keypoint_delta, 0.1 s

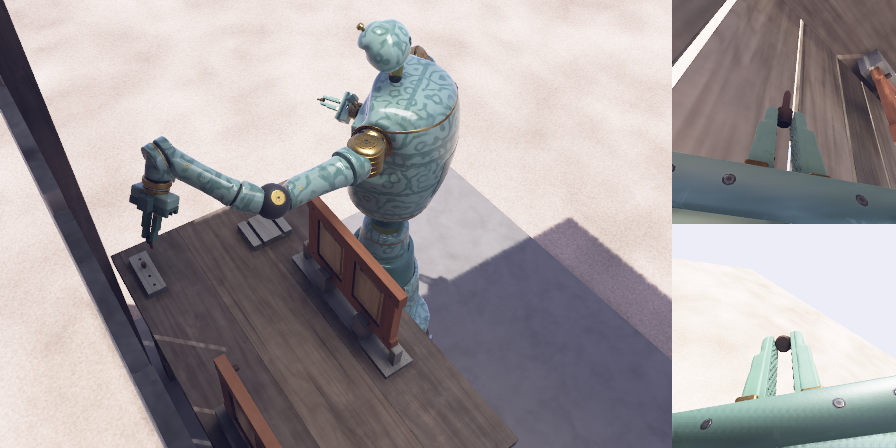R 16 1384 1847, -87 6 49, 35 -62 70, 15. L -414 1124 936, -21 89 -41, 89 0 -45, 14. Base. Camera 2388, 3 75 66, 100 -4 0

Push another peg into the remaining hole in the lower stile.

R501500500506490510496508490 L502499500486500506512500493 B480507560
